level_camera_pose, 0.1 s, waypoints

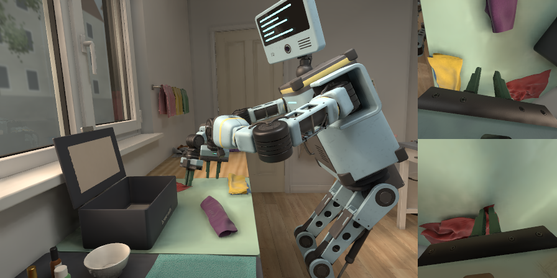R -120 373 1168, -21 95 -22, 75 1 -66, 8. L 0 288 995, -13 97 21, -99 -13 -1, 28. Base. Camera 389, -1 14 99, 100 5 0
R470593542479595478575501434008 L500572499487597521401487499028 B500500500

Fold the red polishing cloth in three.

R471591542479595478574501433007
